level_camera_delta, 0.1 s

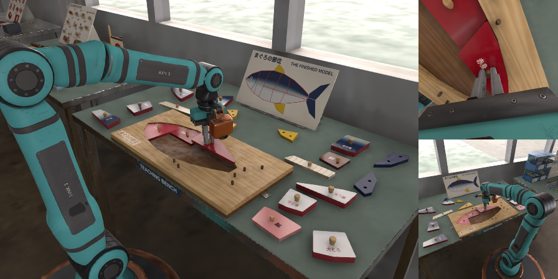R -18 605 1066, 0 100 0, 92 0 39, 11. Base. Camera 663, -1 49 87, 100 3 0

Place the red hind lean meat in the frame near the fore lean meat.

R500507499500500500489 B500500500
